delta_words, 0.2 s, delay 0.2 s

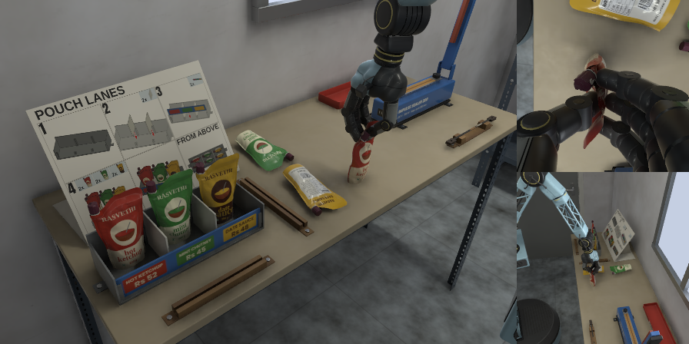R 256 496 911, -10 99 10, -72 -14 68, 0, tips 0 -11 176, 30 1 176, 0 12 180, -30 0 176. Base. Camera 642, 0 56 83, 100 0 0

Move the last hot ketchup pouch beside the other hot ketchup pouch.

R left 1 up 11 near 1t500514493i500498499m500486495r500498499 B500500500
